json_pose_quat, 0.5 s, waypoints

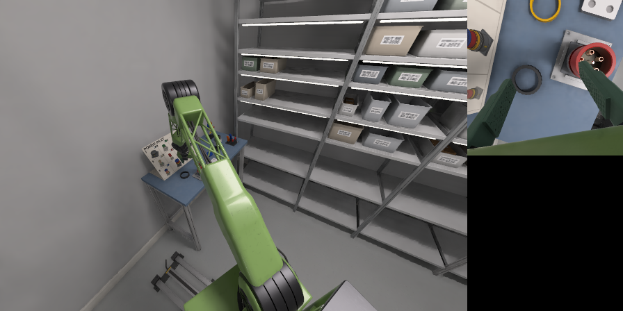R 998 -76 142, 28 -19 -94, -54 -84 1, 89. Base. Camera 13 148 939, 66 -43 -61, -54 -84 0
{"arm": {"position": [0.998, -0.076, 0.142], "rotation": [0.052, 0.946, -0.275, 0.163], "gripper": 0.089}, "base": [0.000, 0.000, 0.000]}

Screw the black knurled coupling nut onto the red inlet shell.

{"arm": {"position": [1.017, -0.033, 0.119], "rotation": [0.008, 0.983, -0.181, 0.042]}}
